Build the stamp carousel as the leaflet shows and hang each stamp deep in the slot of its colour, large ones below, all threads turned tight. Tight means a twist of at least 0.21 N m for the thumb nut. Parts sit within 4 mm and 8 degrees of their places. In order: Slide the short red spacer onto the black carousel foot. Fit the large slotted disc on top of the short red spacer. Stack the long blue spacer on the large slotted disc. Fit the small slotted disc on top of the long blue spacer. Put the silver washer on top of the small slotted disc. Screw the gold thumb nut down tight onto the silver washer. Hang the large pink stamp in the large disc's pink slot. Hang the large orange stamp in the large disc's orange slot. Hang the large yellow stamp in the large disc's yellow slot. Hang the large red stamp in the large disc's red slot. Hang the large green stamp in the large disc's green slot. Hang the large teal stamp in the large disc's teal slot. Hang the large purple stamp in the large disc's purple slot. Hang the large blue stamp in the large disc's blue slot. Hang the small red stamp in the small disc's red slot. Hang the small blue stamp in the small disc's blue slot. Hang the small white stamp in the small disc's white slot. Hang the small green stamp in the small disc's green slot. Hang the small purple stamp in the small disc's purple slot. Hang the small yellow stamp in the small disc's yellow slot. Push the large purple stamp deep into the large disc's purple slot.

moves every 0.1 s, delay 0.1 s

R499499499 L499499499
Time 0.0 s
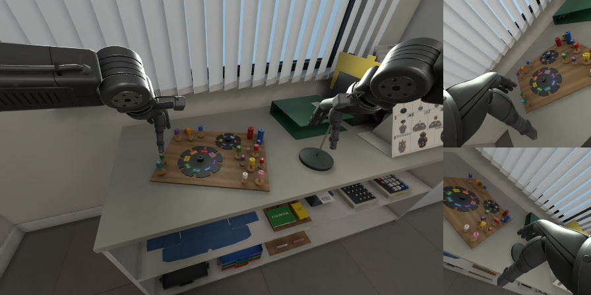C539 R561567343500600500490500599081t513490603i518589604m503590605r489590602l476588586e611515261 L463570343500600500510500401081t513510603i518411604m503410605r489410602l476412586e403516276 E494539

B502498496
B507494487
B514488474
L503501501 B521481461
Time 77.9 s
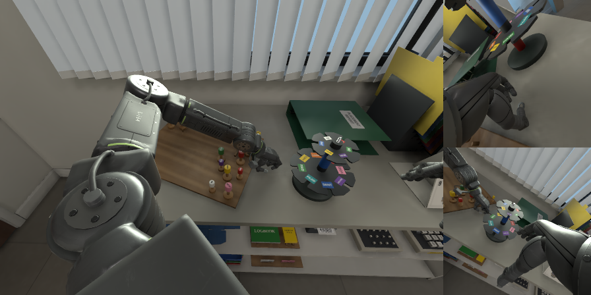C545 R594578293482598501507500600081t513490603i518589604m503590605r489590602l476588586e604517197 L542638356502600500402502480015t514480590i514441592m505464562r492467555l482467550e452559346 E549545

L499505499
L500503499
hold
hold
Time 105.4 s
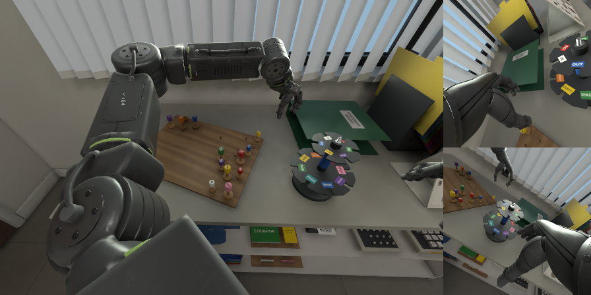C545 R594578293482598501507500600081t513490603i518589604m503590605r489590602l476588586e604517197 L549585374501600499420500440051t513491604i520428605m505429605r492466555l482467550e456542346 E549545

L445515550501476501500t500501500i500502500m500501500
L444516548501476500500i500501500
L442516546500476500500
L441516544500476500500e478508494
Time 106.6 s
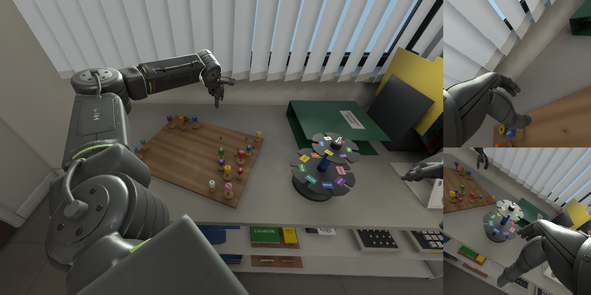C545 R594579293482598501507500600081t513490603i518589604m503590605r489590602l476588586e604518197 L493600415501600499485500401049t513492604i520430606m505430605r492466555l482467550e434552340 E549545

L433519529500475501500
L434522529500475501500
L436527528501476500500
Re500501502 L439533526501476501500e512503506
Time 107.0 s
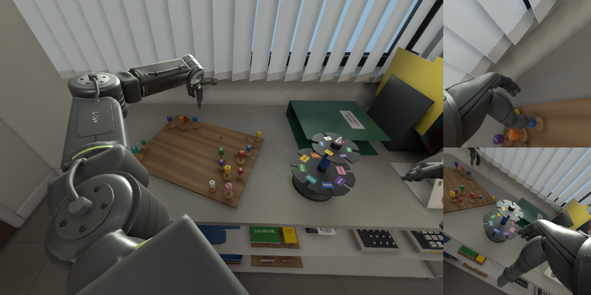C545 R594579293482598501507500600081t513490603i518589604m503590605r489590602l476588586e604518197 L473607425500600499511499401049t513492604i520430606m505430605r492466555l482467550e432554339 E549545

L447538522501477501500
L458539518501479501500
L471536512501483501500
L483531507501487500500
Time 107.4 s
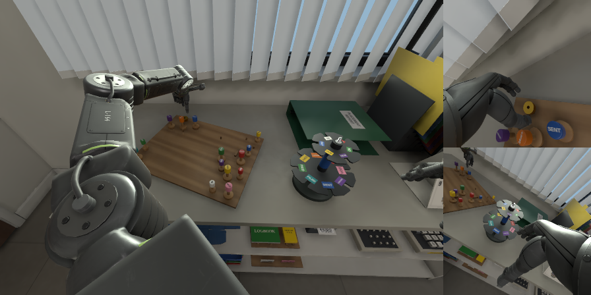C545 R594578293482598501507500600081t513490603i518589604m503590605r489590602l476588586e604517197 L457619432500600499535499406049t513492604i520430606m505430605r492466555l482467550e436555341 E549545

L491524503501491500500
L496516501501494500500
L498509500
L500504499
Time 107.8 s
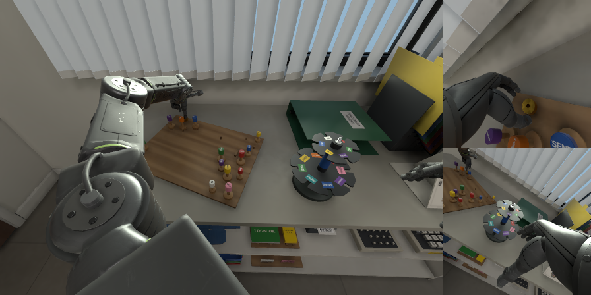C545 R594578293482598501507500600081t513490603i518589604m503590605r489590602l476588586e604517196 L453626433500600500544499410049t513492604i520430606m505430605r492466555l482467550e441558343 E549545

hold
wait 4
L500498498
L501498498
hold
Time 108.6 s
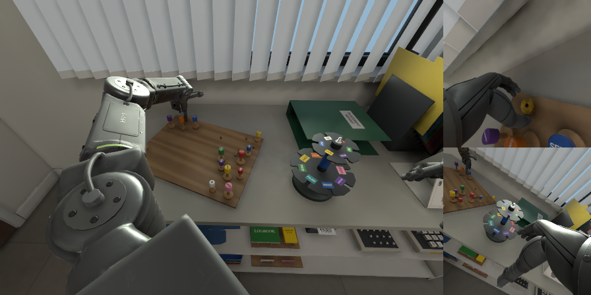C545 R594578293482598501507500600081t513490603i518589604m503590605r489590602l476588586e604517197 L453627433500600500544500410049t513492604i520430606m505430605r492466555l482467550e442558343 E549545

hold
L500498498
L500498498
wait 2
L500506499t500495500i500505500m500505500
L500513499
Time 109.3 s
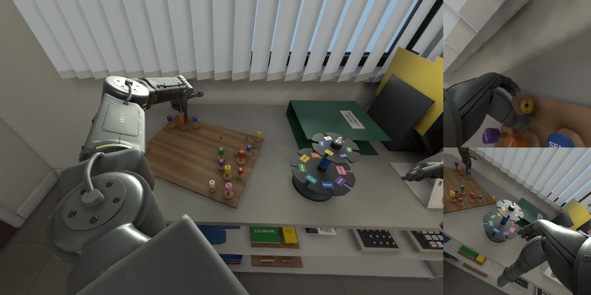C545 R594578293482598501507500600081t513490603i518589604m503590605r489590602l476588586e604517197 L453627433500600500544500410049t513492604i520430606m505430605r492466555l482467550e442558343 E549545

L500517499t500495500m500505500
L501516499t500496500i500505500m500505500
L500511498t500496500i500505500m500505500
L500507498t500496500i500505500m500505500
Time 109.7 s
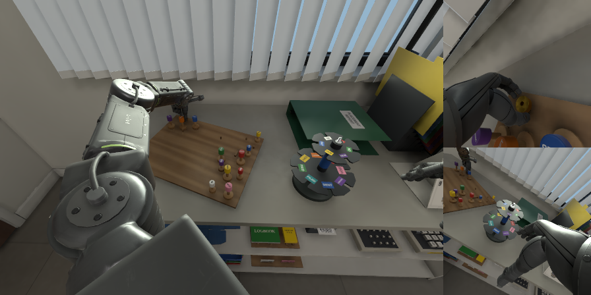C545 R594578293482598501507500600081t513490603i518589604m503590605r489590602l476588586e604517196 L453633433500600500544500410035t513485605i520437606m505438605r492466555l482467550e445561344 E549545

L500503498t500496500i500506500m500505500
Lt500496500i500506500m500505500
Lt500496500i500506500m500506500
Lt499500500i500501500m500506500
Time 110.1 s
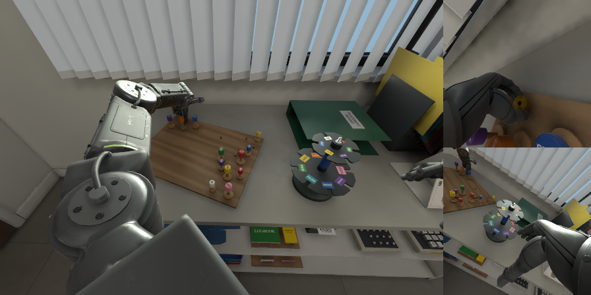C545 R594578293482598501507500600081t513490603i518589604m503590605r489590602l476588586e604517196 L454634433500600500544500410027t513482605i520442606m505442606r492466555l482467550e445561344 E549545

Lt500495499i500503499m500502499
Lt501488497i499506498m500504497r500500498l500500498
Lt501482496i499508498m500506497
Lt501487497i499506499m500505498r500500497l501500498
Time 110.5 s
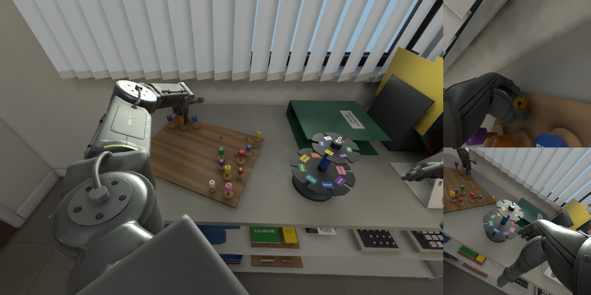C545 R594578293482598501507500600081t513490603i518589604m503590605r489590602l476588586e604517197 L454634433500600500544500410025t513481604i520444605m505444605r492466554l482467549e445561344 E549545

L500496499t501486497i499507498m500506498l501499498
L500485498m500507498r500500498
L502471497500502500500r500500498l500500498
L511457489500507500500t501485496r500500498l500500498
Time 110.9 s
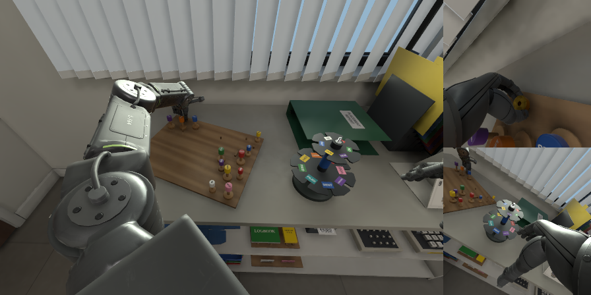C545 R594578293482598501507501600081t513490603i518589604m503590605r489590602l476588586e604517196 L453632433500600500544500410024t513481604i520444605m506444605r492466552l483466547e445561344 E549545

L523450481500512500500i499507498r500500498
L535450472500516500500t501483496i499508498m499508497r500500498l500500498
L543453467500518500500t501482495i499509497m499509496l500499498
L548457464500519500500r500499498
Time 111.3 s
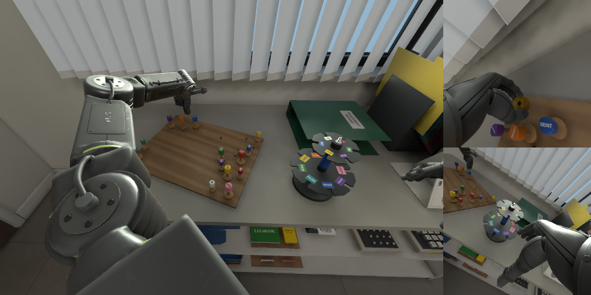C545 R594578293482598501507500600081t513490603i518589604m503590605r489590602l476588586e604517196 L461618428500600500533500406024t513480604i520444605m505444605r492466549l482467544e436556341 E549545

L551460462500520500500
L552462460500520500500i498508498m500508497l500499499
L553464459500520500500
L554465459500520499500r499499499
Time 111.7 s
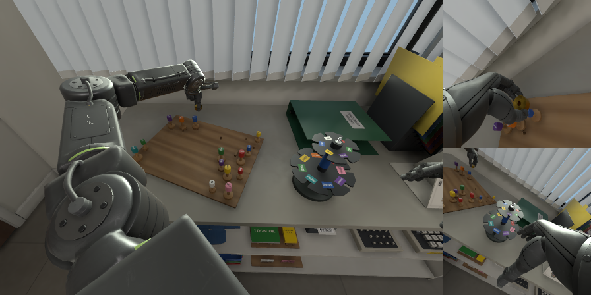C545 R594578293482598501507501600081t513490603i518589604m503590605r489590602l476588586e604517197 L476606417499600500513501401024t513480604i520444605m505444605r492466548l482465543e429554337 E549545

L554467459499520499500
L555468459499520499500
L555469459499520500500e511490505
L555471458499520500500e514487506
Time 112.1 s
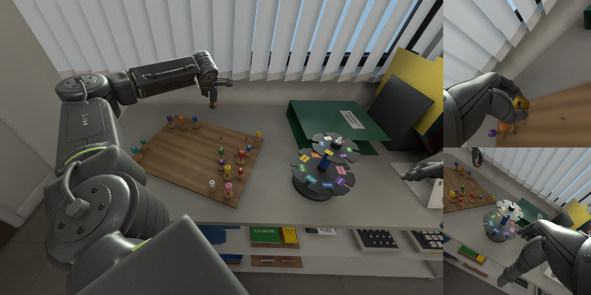C545 R594578293482598501507501600081t513490603i518589604m503590605r489590602l476588586e604517197 L492596405500600501493501400024t513480604i520444605m505444605r491465547l482465542e428553337 E549545

L556472458499520500500
L556474457499520500500
L557475457499519500500
L557476457500519500500
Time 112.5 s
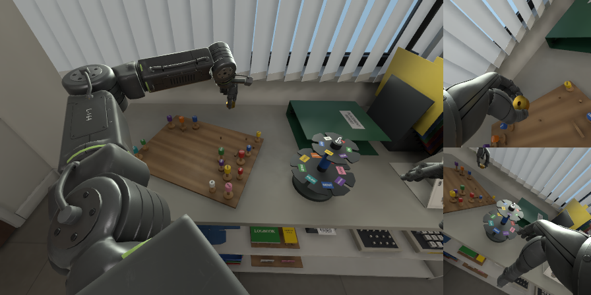C545 R594579293482598501507501600081t513490603i518589604m503590605r489590602l476588586e604517197 L509588393500600500472500404024t513480604i520444605m505444605r491465547l482465542e432550339 E549545

L557478457500519500500
L558479456500520499500e532482510
L558481456499520499500
L558482456499520499500
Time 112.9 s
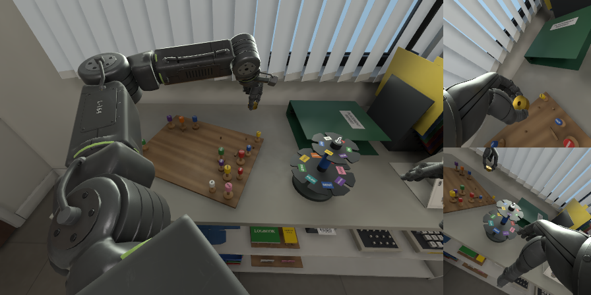C545 R594578293482598501507501600081t513490603i518589604m503590605r489590602l476588586e604517197 L527582380500600500453500412024t513480604i520444605m505444605r491465547l482465542e441545342 E549545

L558484456500520500500
L558485456500520500500
L558487456500519500500e546482504
L558488455500519499500
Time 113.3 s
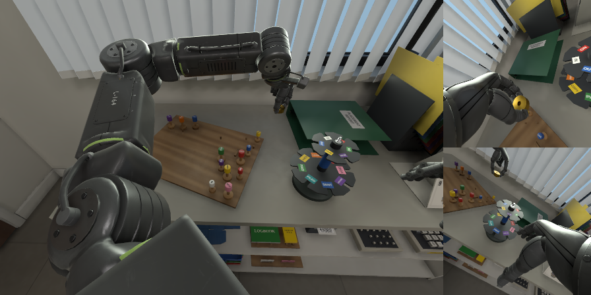C545 R594578293482598501507501600081t513490603i518589604m503590605r489590602l476588586e604517197 L545577367499600500436500423024t513480604i520444605m505444605r491465547l482465542e452540345 E549545

L558490455500519499500
L559492455499520499500
L558495456499519500500
L553498461500517499500e548494495
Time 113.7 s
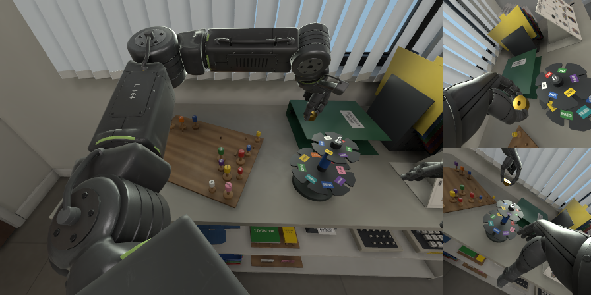C545 R594578293482598501507500600081t513490603i518589604m503590605r489590602l476588586e604517197 L563574354499600500421500438024t513480604i520444605m505444605r491465547l482465542e467535345 E549545

L545503466500515499500e541495494
L533506474500512499500e531499495
L523509481500509499500
L513510489500506499500
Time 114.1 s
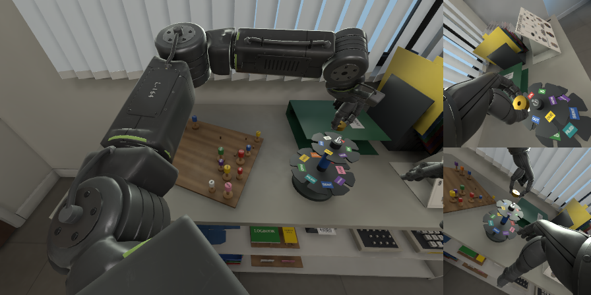C545 R594578293482598501507500600081t513490603i518589604m503590605r489590602l476588586e604517197 L577575344499600500413499451024t513480604i520444605m505444605r491465547l482465542e480533344 E549545

L507508494
hold
L500502498500501500500
hold
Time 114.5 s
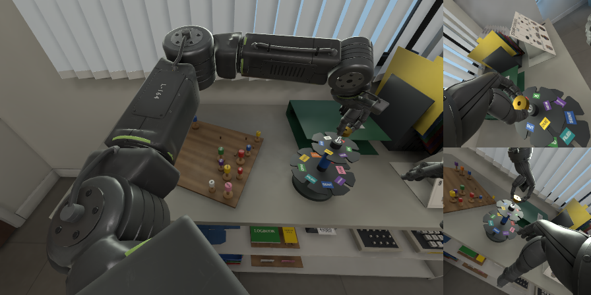C545 R594578293482598501507500600081t513490603i518589604m503590605r489590602l476588586e604517197 L580578342500600500411500455024t513480604i520444605m505444605r491465547l482465542e483534344 E549545

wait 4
L499499500
hold
hold
hold
L499500500t500482495i499509498r500499500
L499501500
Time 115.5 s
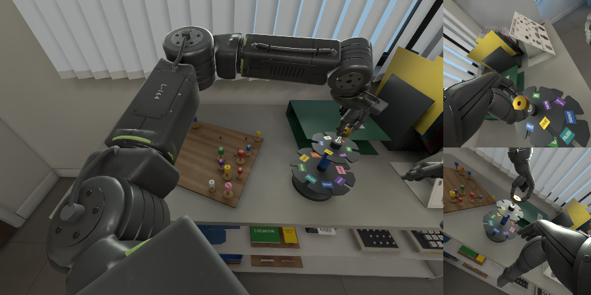C545 R594578293482598501507500600081t513490603i518589604m503590605r489590602l476588586e604517197 L580578342500600500411500455024t513480604i520444605m505444605r491465547l482465542e483535344 E549545

L499503500
L499504500
L500505500
L500505499
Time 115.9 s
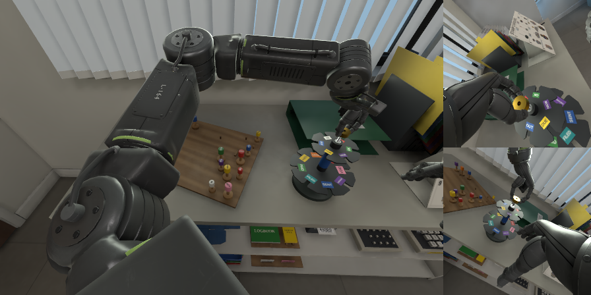C545 R594578293482598501507500600081t513490603i518589604m503590605r489590602l476588586e604517197 L580579342500600500411500455024t512480604i520444605m505444605r491464547l482465542e483535344 E549545

L500505499
L499506499
L499506499
L499506499
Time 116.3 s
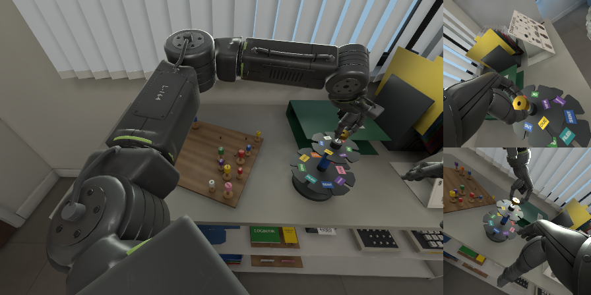C545 R594578293482598501507500600081t513490603i518589604m503590605r489590602l476588586e604517197 L580581342500600500411500455024t512480604i520444605m505444605r491464547l482465542e484536344 E549545

L499505499
L499504499
hold
hold
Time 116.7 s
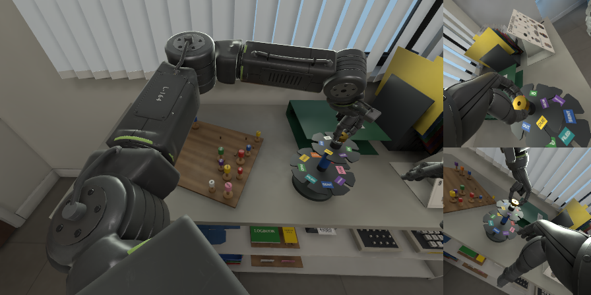C545 R594578293482598501507500600081t513490603i518589604m503590605r489590602l476588586e604517197 L580583342500600500411500455024t512480604i520444606m505444605r491464547l482465542e484537344 E549545

hold
L499500500500519500500
L499500499500538500500
L499500500500553500500
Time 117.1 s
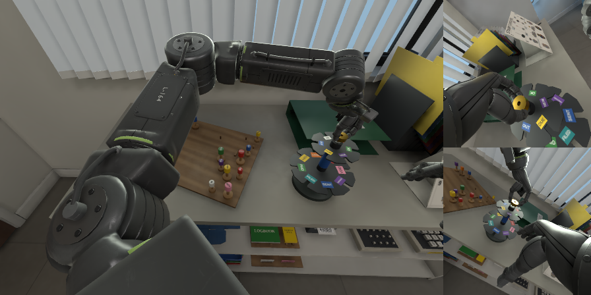C545 R594578293482598501507500600081t513490603i518589604m503590605r489590602l476588586e604517197 L580583342499600500407499463023t512480604i520444606m505444605r491464547l482465542e483537345 E549545

L499500500500560500500
L499500500500562499500e515524501
L499500500499563499500
L499501500499564498500e535515492
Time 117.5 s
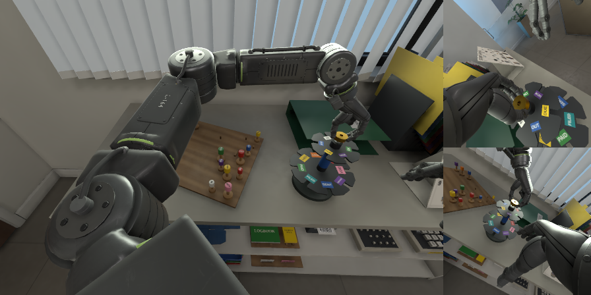C545 R594578293482598501507500600081t513490603i518589604m503590605r489590602l476588586e604517197 L580583343498600501403498523023t513480604i520444606m505444605r491464547l482465542e483544346 E549545

L499501500498562498500e544506487
L499500499499546498500
hold
L499500500500512499500
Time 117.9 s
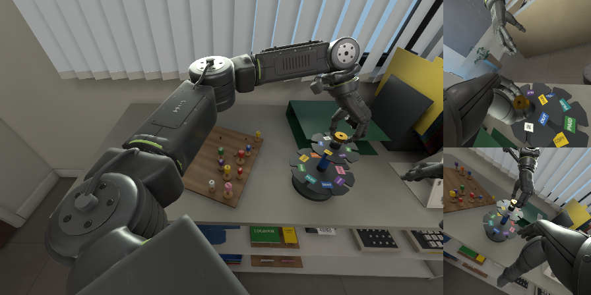C545 R594579293482598501507500600081t513490603i518589604m503590605r489590602l476588586e604517197 L579583343500600500432500573023t514480604i520444606m505444605r491464547l482465542e494547343 E549545

L499500500
L499500500500502500500
hold
hold
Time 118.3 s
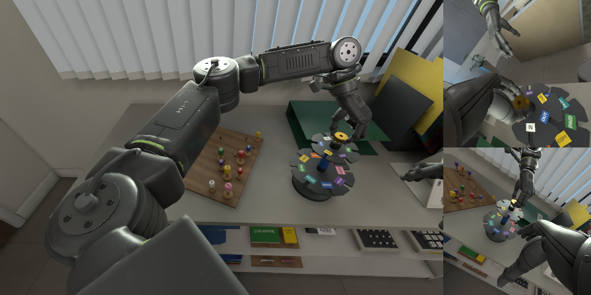C545 R594579293482598501507500600081t513490603i518589604m503590605r489590602l476588586e604517197 L580583343500600500437500578023t514480604i520444606m505444605r491464547l482465542e496547342 E549545

L500501499t499487497i499508498m500507498e502496498
Lt500496499i500503499m500502499e502495498
L501500498t500501500i500499500m500499500
L503500497500499500500t500501500i500498500
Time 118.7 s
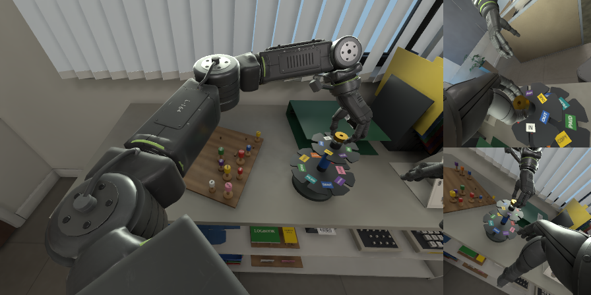C545 R594578293482598501507500600081t513490603i518589604m503590605r489590602l476588586e604517197 L580583342500600500437500578025t514481604i520444606m505443605r491464547l482465542e496546342 E549545

L510500497500492500500t500501500i500498500m500498500e506495497
L518500497500485500500t500501500i500497500m500497500e509495496
L524500495500479500500t499503500i500493500m500494500r500501501l500501501e508494495
L525500493500476500500t497501499m500494500e507496496
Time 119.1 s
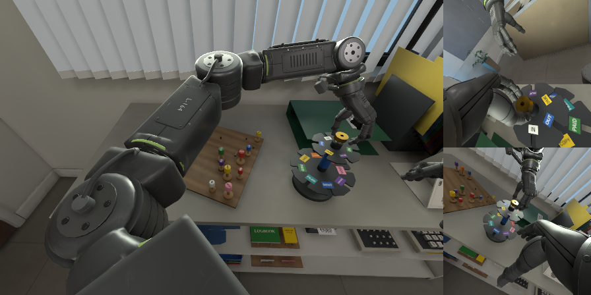C545 R594578293482598501507500600081t513490603i518589604m503590605r489590602l476588586e604517197 L583583342499600500430500572035t515488605i520440606m505441605r491464547l482465543e498544341 E549545

L522500488500474499500r500502505l500501503
L517500485500473499500t499492500r500501504
L508499483500473499500t502490500l501501505
L499499483500474499500t506489501r500500502
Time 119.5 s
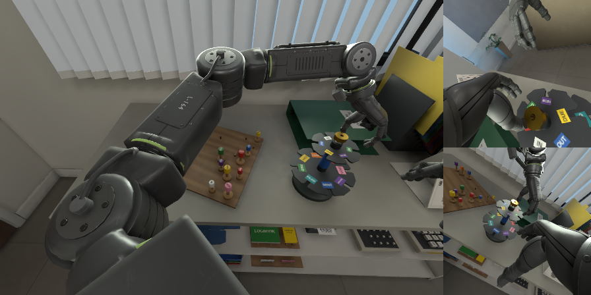C545 R594578293482598501507501600081t513490603i518589604m503590605r489590602l476588586e604517196 L589584339499600500414499551044t505492603i520435606m505435605r492466551l482466545e498542340 E549545

L489499487500474499500t510492501
L482499494500474499500t511498501r500500502
L479499503499473499500t509503501l500500501
L479500511499473499500t506506501r500500502l500500501e476483503
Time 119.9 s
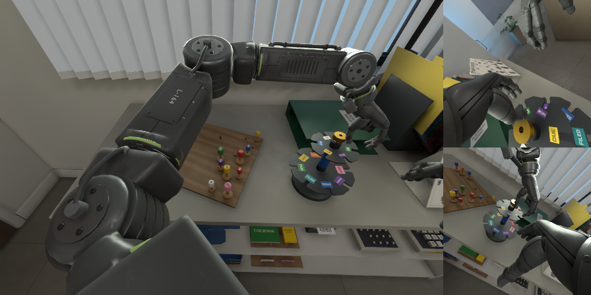C545 R594578293482598501507500600081t513490603i518589604m503590605r489590602l476588586e604517197 L587583337500600501403500525031t514479604i520435606m505435605r492466553l482467549e491538343 E549545

L483500518499474499500t502507501l500500501e482484501
L489500522500474500500t499506500
L497500524500474500500t495507500r500500501
L505500525500474500500t494506500
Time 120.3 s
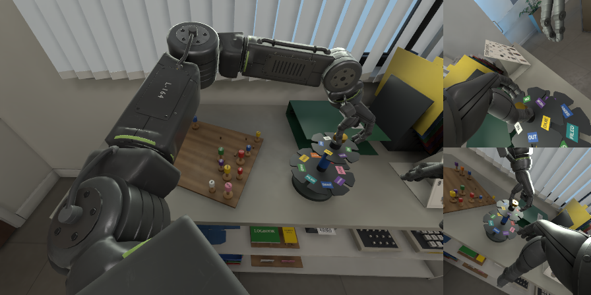C545 R594579293482598501507500600081t513490603i518589604m503590605r489590602l476588586e604517197 L583584342500600500400500497038t522486604i520435606m505435605r492466555l482467550e485533343 E549545

L513499522501474500500t493503500
L518499517501474500500t492497500
L520499508501474500500t491490500
L519499499501474500500t494486500e527485484
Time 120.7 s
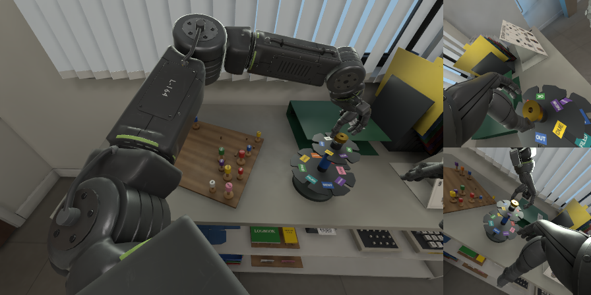C545 R594578293483598501507500600081t513490603i518589604m503590605r489590602l476588586e605517197 L586584348500600499405500470051t512499604i520435606m505435605r492466555l482467550e489530341 E549545

L514499490501474500500t500485500
L506499484501474500500t506487500
L496499482501474499500t510493500
L488499483501473499500t510499501
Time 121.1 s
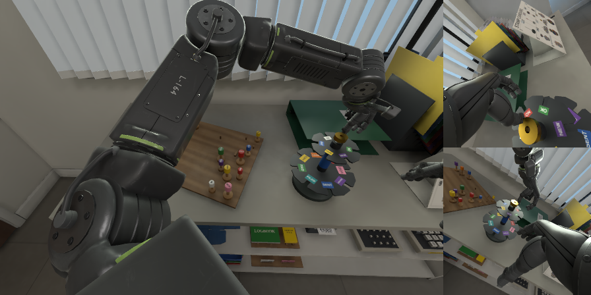C545 R594578293482598501507501600081t513490603i518589604m503590605r489590602l476588586e604517196 L589583347500600499416499445031t505479603i520435606m505435605r492466555l482467550e494525336 E549545

L480500488500473500500t509505501
L475500494500473500500t505510502
L474500502500474500500t502512502
L476500510500475500500t498513502
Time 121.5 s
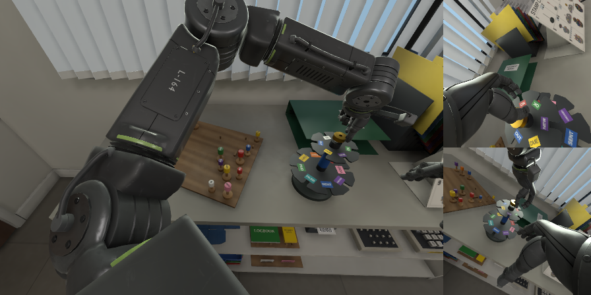C545 R594578293482598501507500600081t513490603i518589604m503590605r489590602l476588586e603517197 L584583344500600500435500424031t519479603i520435606m505435605r492466555l482467550e495520334 E549545

L482500517500482501500t494511501
L490500522t493507500
L499500523t492501500
L508500521t491495500
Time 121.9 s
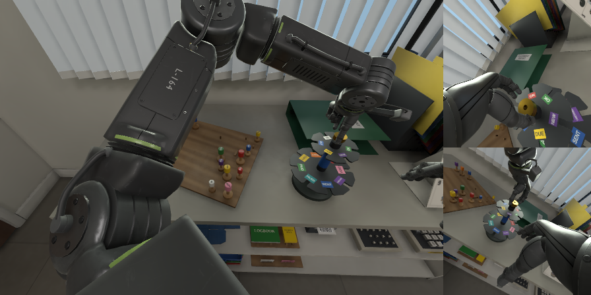C545 R594578293482598501507500600081t513490603i518589604m503590605r489590602l476588586e604517197 L579584348500600499451500413049t518497604i520435606m505435605r492466555l482467550e494519335 E549545

L515500515t493489500
L519500508t498486500
L520499498t503485500
L518499490t507488500
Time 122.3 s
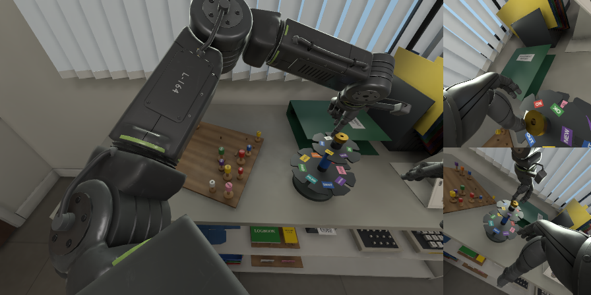C545 R594578293482598501507500600081t513490603i518589604m503590605r489590602l476588586e604517197 L583584353499600499452499413043t504491604i520435606m505435605r492466555l482467550e497522334 E549545

L513499482501500499500t509493500
L506499477t510498501
L497499476t509503501
L489500479t507507502e496492498
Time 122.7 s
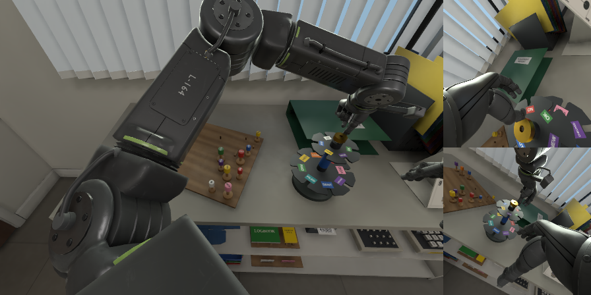C545 R594578293482598501507500600081t513490603i518589604m503590605r489590602l476588586e604517197 L587584348500600500452500412029t512476603i520435606m505435605r492466555l482467550e500522332 E549545

L483500485t503510501
L480500493t499512501
L480500502t496511501
L482500510t494509501
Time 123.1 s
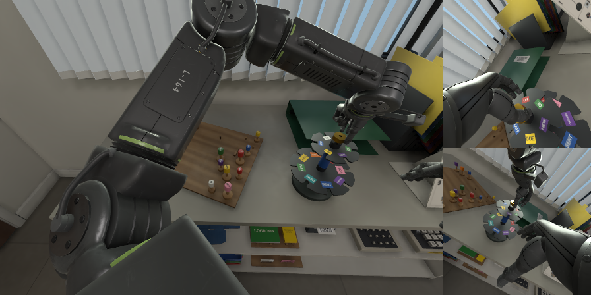C545 R594578293482598501507500600081t513490603i518589604m503590605r489590602l476588586e603517197 L582584344501600500452500412037t520484604i520435606m505435605r492466555l482467550e498519333 E549545

L488500517t493506500
L495500521t492501500
L503500521t492497500
L510500519t494492500
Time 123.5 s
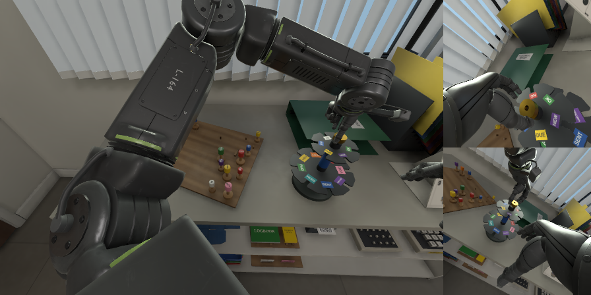C545 R594578293482598501507500600081t513490603i518589604m503590605r489590602l476588586e604517197 L579584349500600500452500412050t514498604i520435606m505435605r492466555l482467550e494520335 E549545

L516499513t497489500
L520499506t501487500
L520499496t505487500e521502491
L517499487t508490500
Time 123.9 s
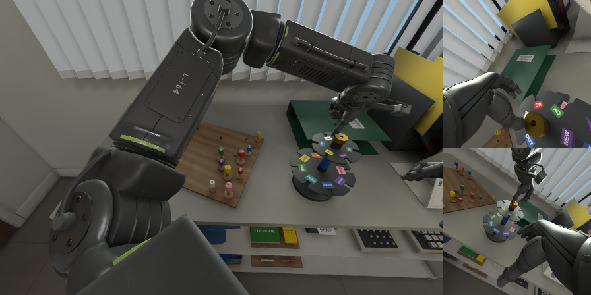C545 R594578293482598501507500600081t513490603i518589604m503590605r489590602l476588586e604517197 L584584353500600500452500413041t504489604i520435606m505435605r492466555l482467550e497522334 E549545

L510499480t510495500
L503499477t510501501
L494499476t508505501
L489500479t505509501
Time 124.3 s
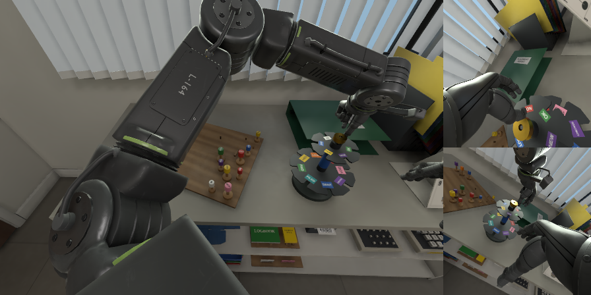C545 R594578293482598501507500600081t513490603i518589604m503590605r489590602l476588586e604517197 L586584348500600500452500412029t514477603i520435606m505435605r492466555l482467550e500521332 E549545

L488500485t501511501
Lt498511501
Lt497505501
Lt496500500
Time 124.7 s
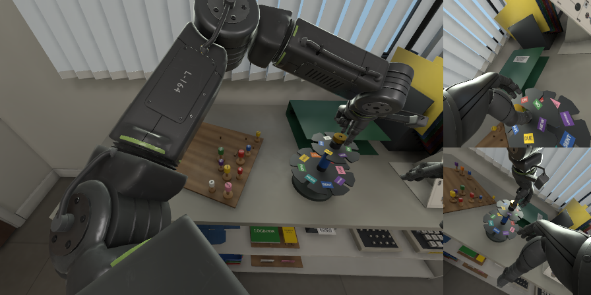C545 R594578293482598501507500600081t513490603i518589604m503590605r489590602l476588586e604517197 L584584344500600500452500412040t517488604i520435606m505435605r492466555l482467550e499519332 E549545

hold
Lt498498500
L498499499
L491499498t498498500
L485499497
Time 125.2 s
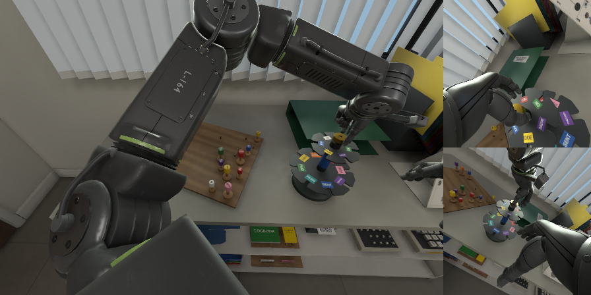C545 R594578293482598501507500600081t513490603i518589604m503590605r489590602l476588586e604517197 L584584343500600500452500413039t514487604i520435606m505435605r492466555l482467550e499519332 E549545

L485499497
L488499497
hold
Lt501500500
